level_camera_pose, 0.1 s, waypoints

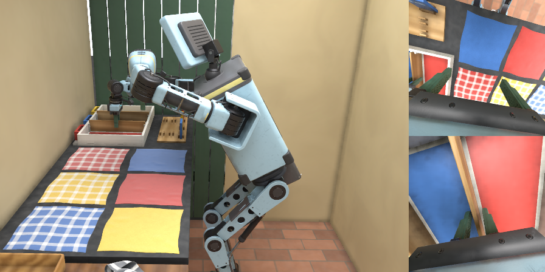R -452 714 1976, -1 100 0, 1 0 -100, 27. L -254 503 1679, 0 100 0, 2 0 -100, 110. Base. Camera 1569, 1 36 93, 100 -3 0
R387678744499600500501500400027 L436626670500600500502500400110 B500500500

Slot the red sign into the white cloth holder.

R387673744499600501501501400030
